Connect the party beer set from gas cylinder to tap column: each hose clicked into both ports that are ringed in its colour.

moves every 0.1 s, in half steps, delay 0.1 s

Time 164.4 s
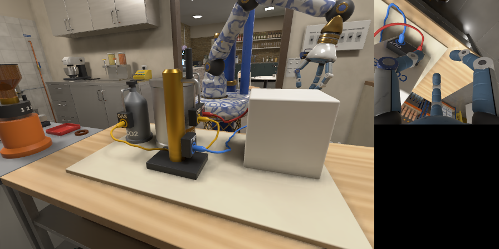C520 R615528419476597496592521466054t500465647i530518647m470517647e567440465

hold
hold
hold
hold
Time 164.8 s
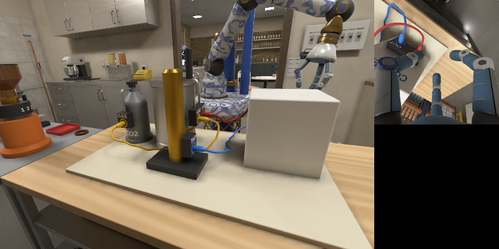C520 R615528419476597496592521466054t500465647i530518647m470517647e567440465

done
